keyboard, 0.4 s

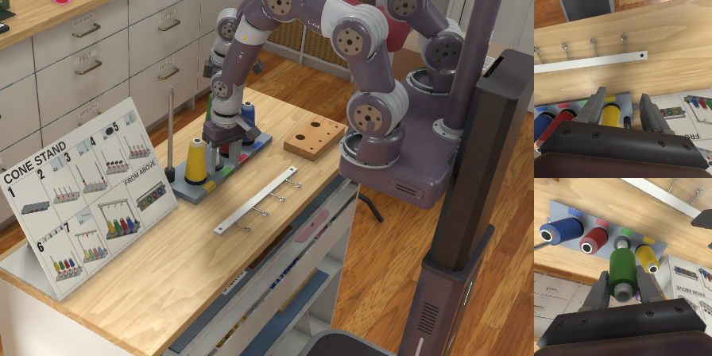R -37 996 1683, -9 100 1, -2 0 -100, 46. L -12 1057 1507, -1 100 0, -78 0 -63, 60. Base. Camera 1188, 5 59 81, 100 -9 0

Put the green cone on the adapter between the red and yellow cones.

R> a1 f6 x6
